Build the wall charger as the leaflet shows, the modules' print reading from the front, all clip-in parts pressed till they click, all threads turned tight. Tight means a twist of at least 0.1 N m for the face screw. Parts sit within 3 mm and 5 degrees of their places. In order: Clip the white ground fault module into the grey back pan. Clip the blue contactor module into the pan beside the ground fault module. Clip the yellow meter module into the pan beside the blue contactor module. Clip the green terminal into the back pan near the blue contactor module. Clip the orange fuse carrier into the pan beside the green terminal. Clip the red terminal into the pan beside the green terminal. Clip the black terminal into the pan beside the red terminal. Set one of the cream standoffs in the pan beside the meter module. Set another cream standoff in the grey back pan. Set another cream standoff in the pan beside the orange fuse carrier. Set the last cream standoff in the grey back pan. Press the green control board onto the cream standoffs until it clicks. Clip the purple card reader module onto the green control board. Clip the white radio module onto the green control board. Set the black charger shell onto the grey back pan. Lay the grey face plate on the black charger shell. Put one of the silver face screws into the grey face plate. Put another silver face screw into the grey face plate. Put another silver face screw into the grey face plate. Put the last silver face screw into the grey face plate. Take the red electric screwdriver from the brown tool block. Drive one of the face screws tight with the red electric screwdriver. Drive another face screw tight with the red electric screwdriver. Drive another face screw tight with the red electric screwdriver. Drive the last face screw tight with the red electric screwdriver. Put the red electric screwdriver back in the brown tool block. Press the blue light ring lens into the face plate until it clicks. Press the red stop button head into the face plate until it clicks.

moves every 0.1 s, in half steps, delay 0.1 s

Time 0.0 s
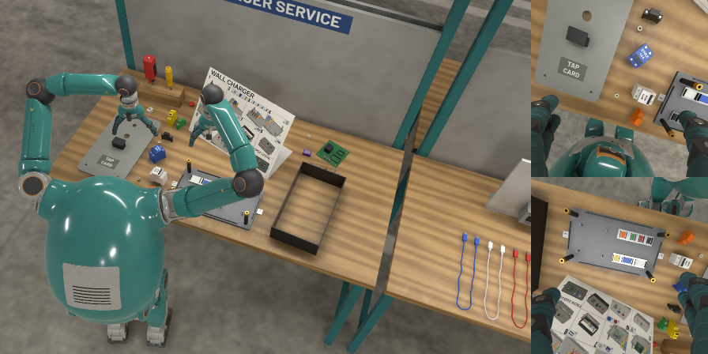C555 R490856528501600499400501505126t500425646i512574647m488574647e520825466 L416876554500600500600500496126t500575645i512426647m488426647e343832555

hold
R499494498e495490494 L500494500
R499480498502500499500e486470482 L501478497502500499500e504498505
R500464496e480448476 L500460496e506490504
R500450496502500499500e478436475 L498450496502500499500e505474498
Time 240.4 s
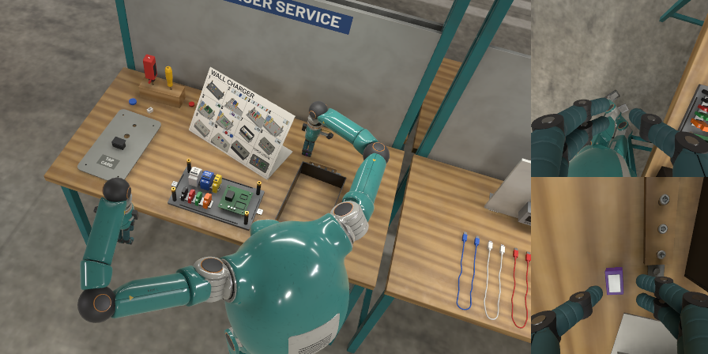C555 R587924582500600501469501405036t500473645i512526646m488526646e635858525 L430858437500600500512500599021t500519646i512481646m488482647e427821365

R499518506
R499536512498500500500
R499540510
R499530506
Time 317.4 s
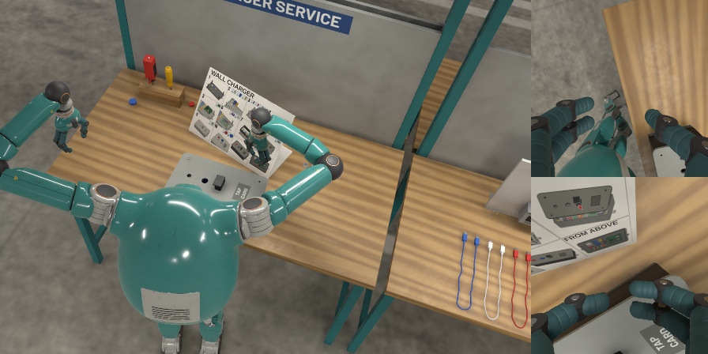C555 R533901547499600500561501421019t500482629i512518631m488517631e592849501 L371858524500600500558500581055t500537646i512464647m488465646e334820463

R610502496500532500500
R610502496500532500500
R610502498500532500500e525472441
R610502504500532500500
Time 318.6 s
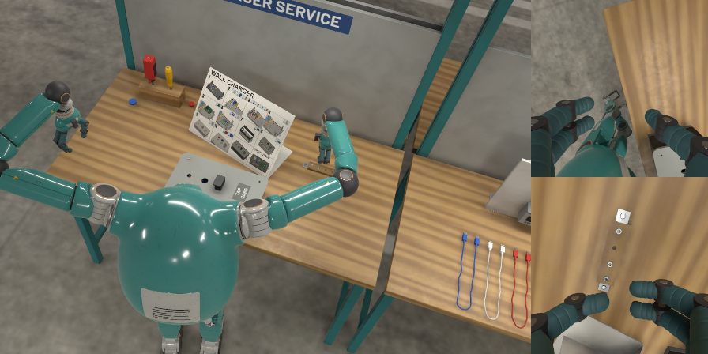C555 R597911561499600499499499400019t500482629i512518631m488517631e600849487 L371858524500600500558500581055t500537646i512464647m488465646e334820463

R502550504
R498526502502502500500
R498512500
hold
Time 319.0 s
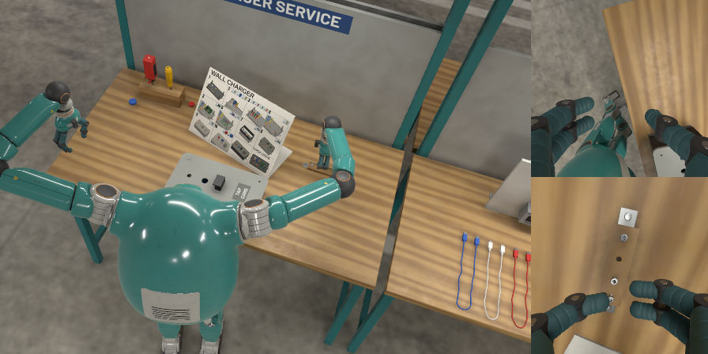C555 R599922562500600500494500400019t500482629i512518631m488517631e600854488 L371857524500600500558500581055t500537646i512464647m488465646e334820463

hold
hold
R494510506
R491524513498498498500
R493540510
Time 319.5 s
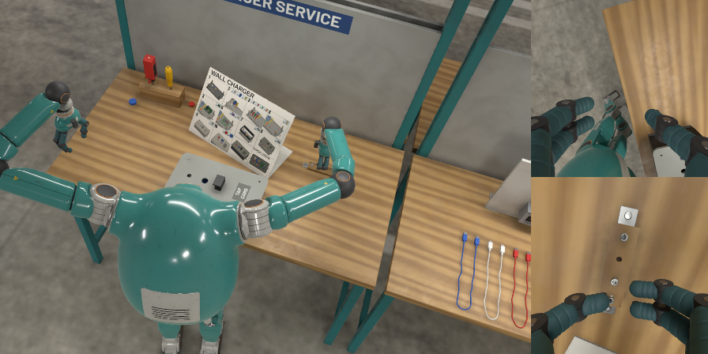C555 R598924563500600500494500400019t500482629i512518631m488517631e599855489 L371857524500600500558500581055t500537646i512464647m488465646e334820463

R496548504500498500500
R498540500
R500526500
R500512500
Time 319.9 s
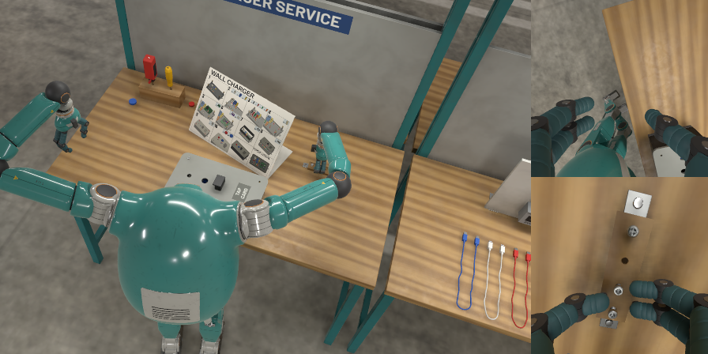C555 R597933564500600500495500400019t500482629i512518631m488517631e598859491 L371858524500600500558500581055t500537646i512464647m488465646e334820463

hold
R500500500
hold
Rt500505501i500496500m500496500
Ri500495500m500495500
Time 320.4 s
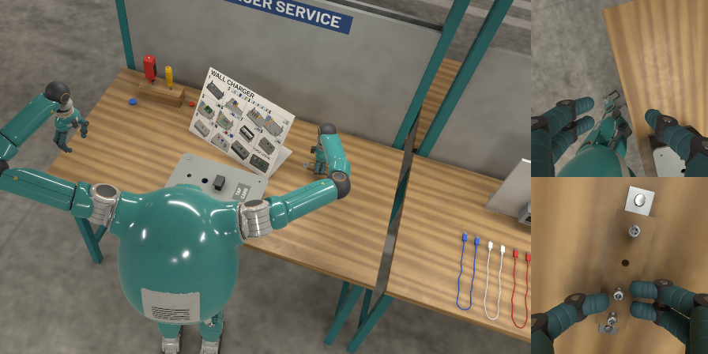C555 R597934564500600500495500400019t500482629i512518631m488517631e597860491 L371858524500600500558500581055t500537646i512464647m488465646e334820463

R498502502t500505500i500495500m500495500
Rt500504500i500495500m500495500
Rt500503500i500496500m500496500
Rt500499500i500499500m500499500
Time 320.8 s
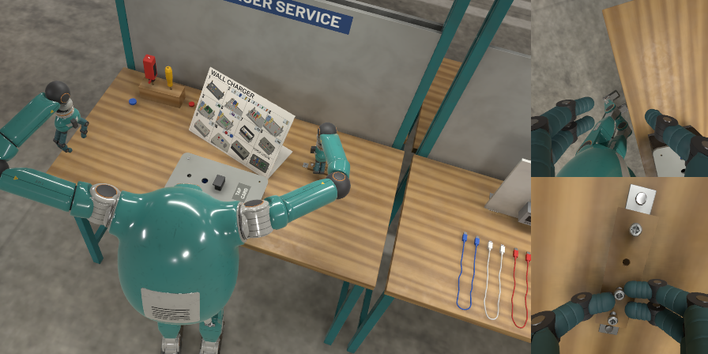C555 R597934564500600500495500400007t500487630i512512631m488512631e597860491 L371858524500600500558500581055t500537646i512464647m488465646e334820463

Rt500499499i500499499m500499499
Rt500500499i500498499m500499499
hold
hold
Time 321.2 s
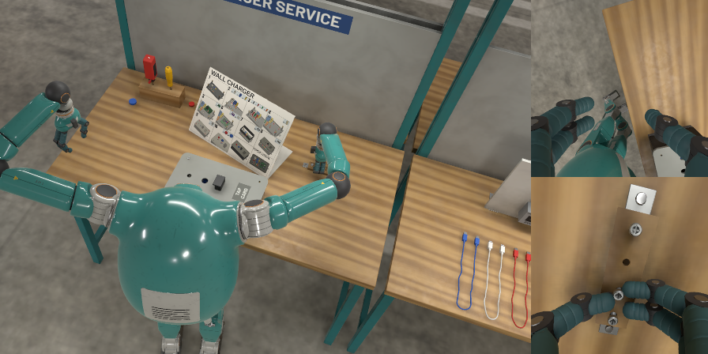C555 R597934564500600500495500400006t500487629i512511630m488510630e597860491 L371858524500600500558500581055t500537646i512464647m488465646e334820463

hold
hold
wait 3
R500480500
R500454498500496500500
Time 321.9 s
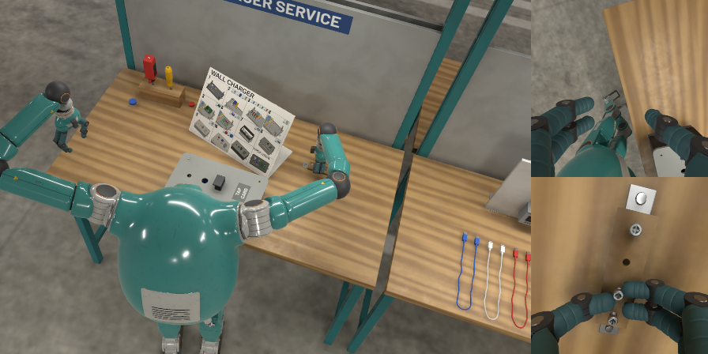C555 R597934564500600500495500400006t500487629i512510630m488510630e597860491 L371858524500600500558500581055t500537646i512464647m488465646e334820463

R500424500500490500500
R498406498500484500500
R492396494500480500500
R481396489500476500500
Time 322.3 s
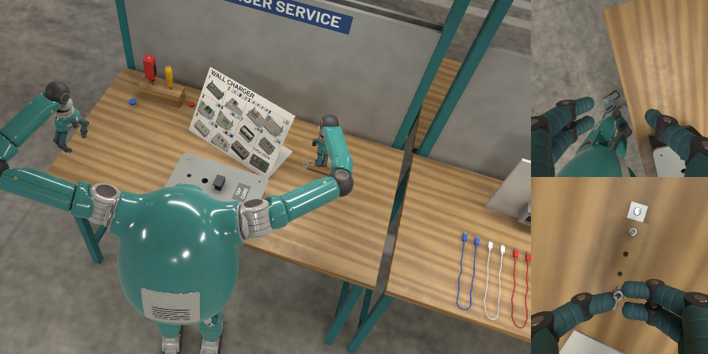C555 R597919564500600500502500400005t500487629i512510630m488510630e599854490 L371857524500600500558500581055t500537646i512464647m488465646e334820463

R456414474500472500500
R432436460498470500500
R415464453498470500500
R407488447498468500500
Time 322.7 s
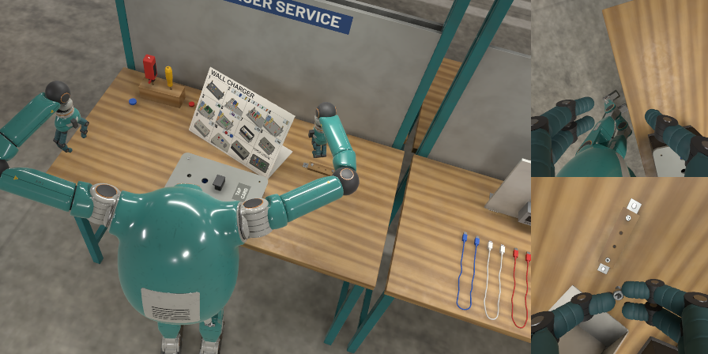C555 R588900559501600500523500403005t500487629i512510630m488510630e601845485 L371858524500600500558500581055t500537646i512464647m488465646e334820463

R403498445500466500500e507482480
R403500445500466502500
R403500445498464502500
R403502445498462502500
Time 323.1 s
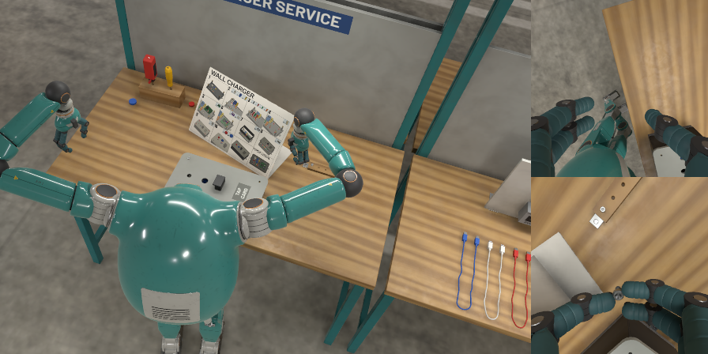C555 R567899547501600501547500411005t500487629i512510630m488510630e602841481 L371858524500600500558500581055t500537646i512464647m488465646e334820463

R403500447498462502500
R403500447500462502500
R401500449500460500500
R399500452498460500500
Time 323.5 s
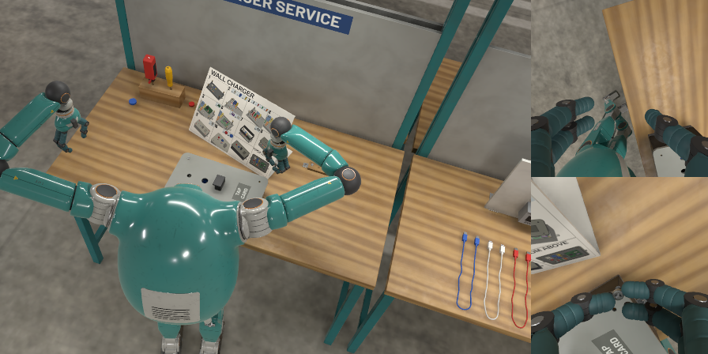C555 R545899535501600501570500429005t500487629i512510630m488510630e601843485 L371858524500600500558500581055t500537646i512464647m488465646e334820463

R398500460498462500500
R394502468498462502500
R392502476498462502500e435518586
R393500480500462500500
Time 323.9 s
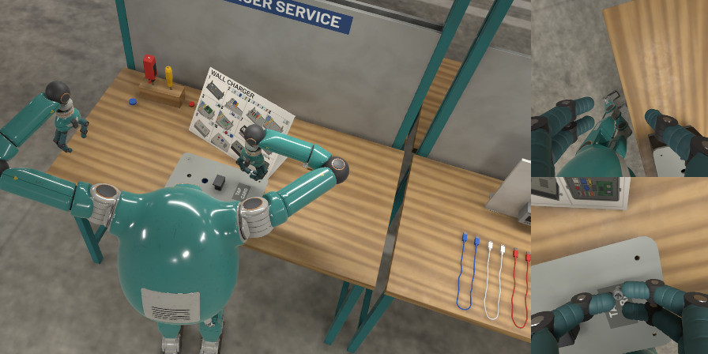C555 R523899525501600500588500453005t500487629i512510630m488510630e592848500 L371858524500600500558500581055t500537646i512464647m488465646e334820463

R391500482500462500500
R391500484498464502500
R389500486500466502500
R389500488500468500500
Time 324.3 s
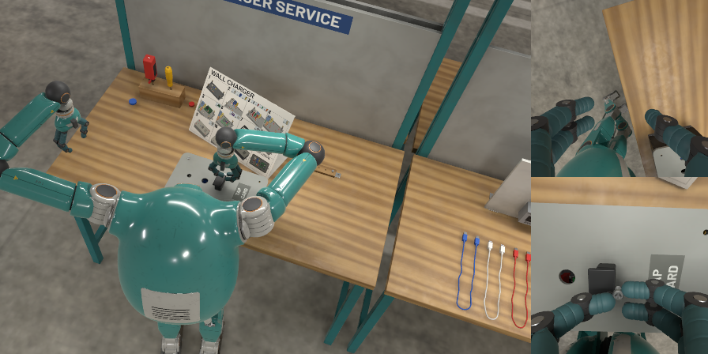C555 R499899521501600500598499480005t500487629i512510630m488510630e572851519 L371858524500600500558500581055t500537646i512464647m488465646e334820463

R389500486500470500500
R391502486500472502500
R393506486500474502500
R395512486500476502500
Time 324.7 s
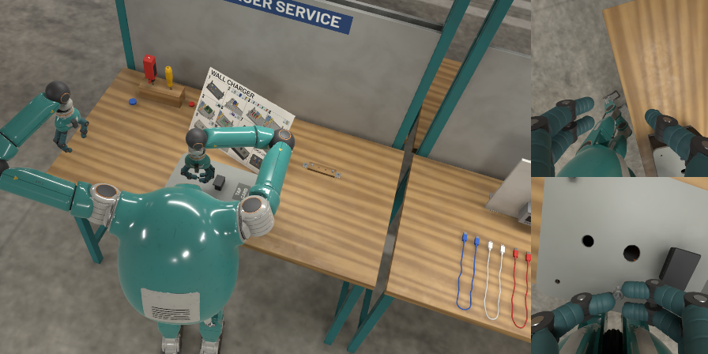C555 R474899518501600500600499503005t500487629i512510630m488510630e547852530 L371858524500600500558500581055t500537646i512464647m488465646e334820463

R413530487500480502500
R437546491500484502500
R466544496
R490532499500496500500
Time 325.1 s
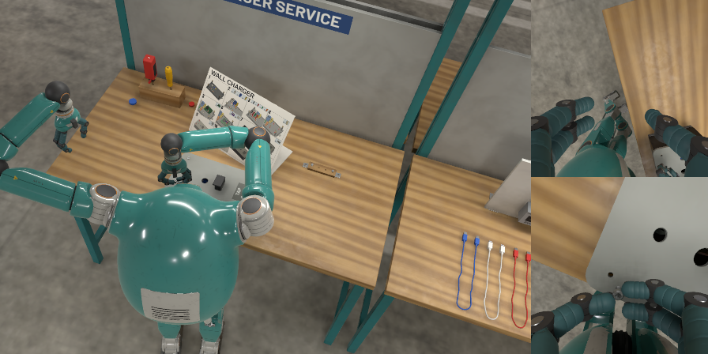C555 R455905516501600500598499519005t500487629i512510630m488510630e527855532 L371858524500600500558500581055t500537646i512464647m488465646e334820463

R500518500
hold
hold
hold
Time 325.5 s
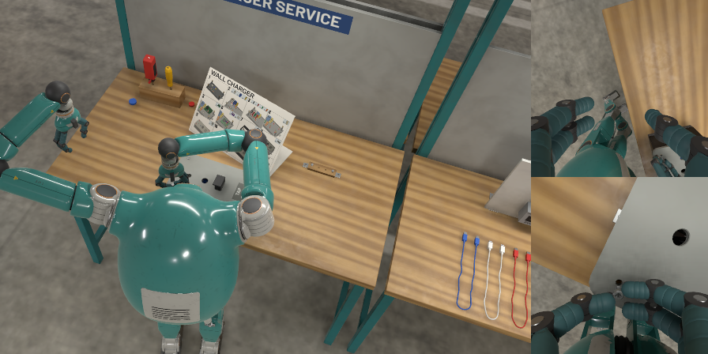C555 R454910515501600500598499521005t500487629i512510630m488510630e526857532 L371858524500600500558500581055t500537646i512464647m488465646e334820463

R500504502
R500508504
R500506504
hold
hold
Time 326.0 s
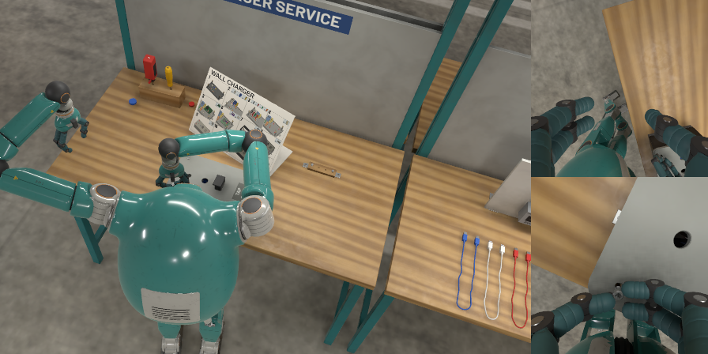C555 R454911516501600500598500521005t500487629i512510630m488510630e526858532 L371858524500600500558500581055t500537646i512464647m488465646e334820463

hold
R500502500
R500504500
R500506498
R500508498
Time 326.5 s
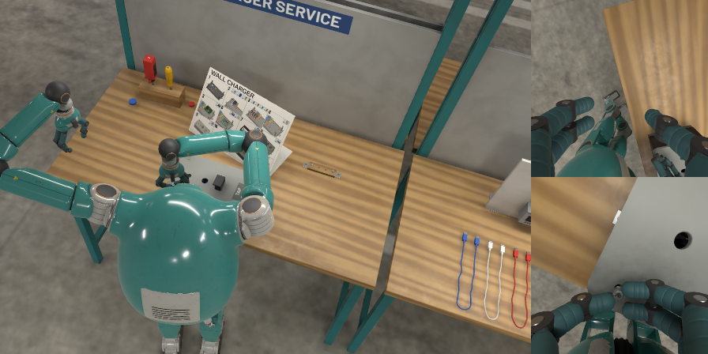C555 R454912516501600500598500521005t500487629i512510630m488510630e526858532 L371858524500600500558500581055t500537646i512464647m488465646e334820463

R500508500
R500506500
R500504500
hold
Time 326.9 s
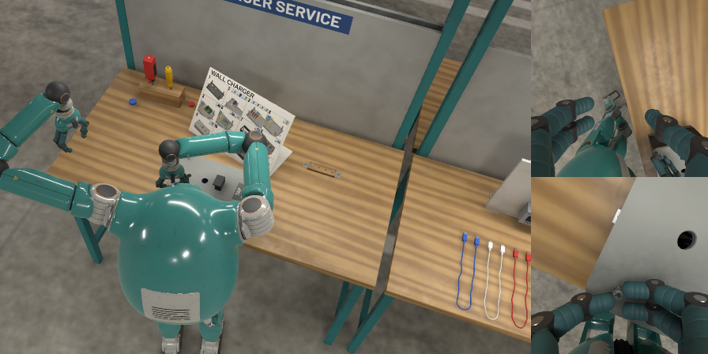C555 R454913516501600500598499521005t500487629i512510630m488510630e526859532 L371858524500600500558500581055t500537646i512464647m488465646e334820463

R500502500
hold
hold
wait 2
Ri500500501
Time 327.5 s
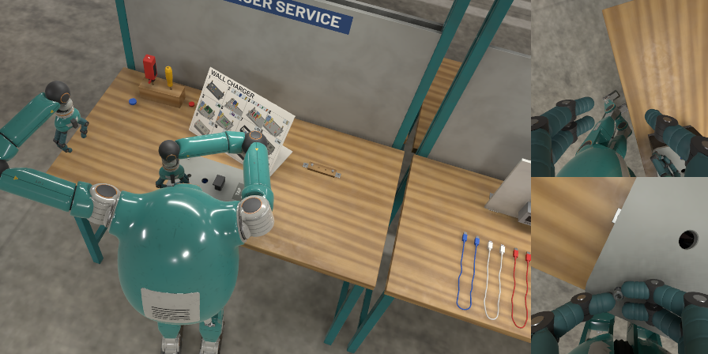C555 R454913516501600500598499521005t500487629i512510630m488510630e526859532 L371858524500600500558500581055t500537646i512464647m488465646e334820463

Rt500498500i500502500m500502500
Rt500497500i500503500m500503500
Rt500495500i500505500m500505500
Rt500495500i500506500m500506500
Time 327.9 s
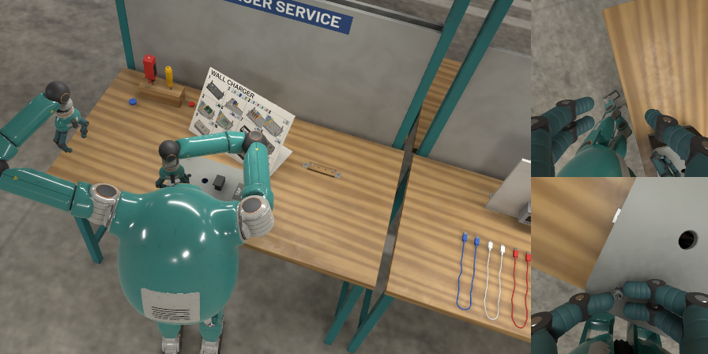C555 R454913516501600500598499521009t500485629i512512630m488511630e526859532 L371858524500600500558500581055t500537646i512464647m488465646e334820463

Rt500497500
Rm500503501
Rm500502501
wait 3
R500488500
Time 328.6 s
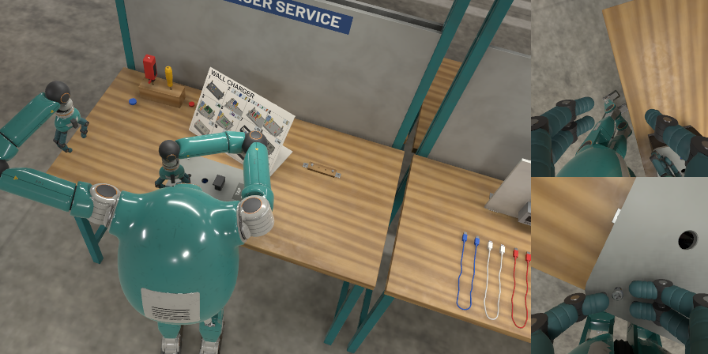C555 R454913516501600500598500521019t500481629i512517631m488517631e526859532 L371858524500600500558500581055t500537646i512464647m488465646e334820463

R500470500
R512452503500504500500
R535438510500508500500
R563446516500514500500
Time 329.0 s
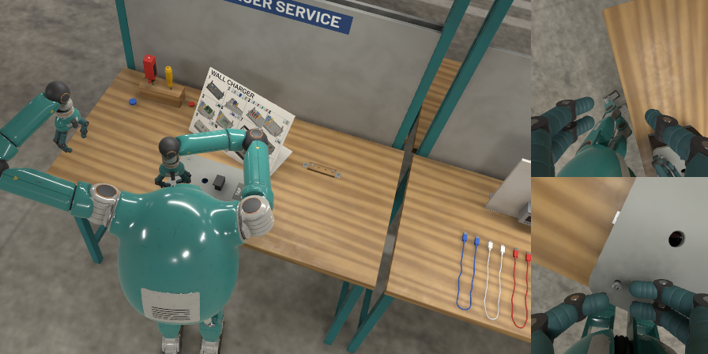C555 R455907516500600500598500519019t500481629i512517631m488517631e527856532 L371858524500600500558500581055t500537646i512464647m488465646e334820463

R589470523500520500500
R604492526500524500500
R608500530500528500500
R606502530500530500500
